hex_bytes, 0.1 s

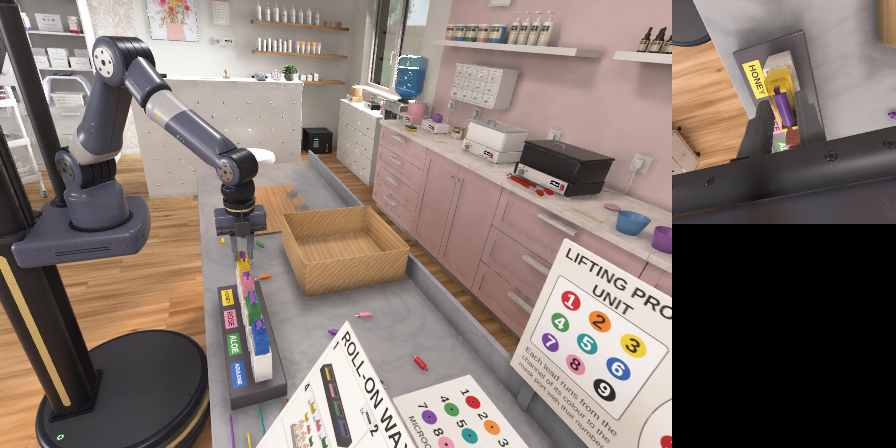R -194 483 718, -1 100 2, 94 0 35, 24. Base. Camera 645, 3 47 88, 100 -7 0

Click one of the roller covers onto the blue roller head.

8078057B2800800800C92800800800
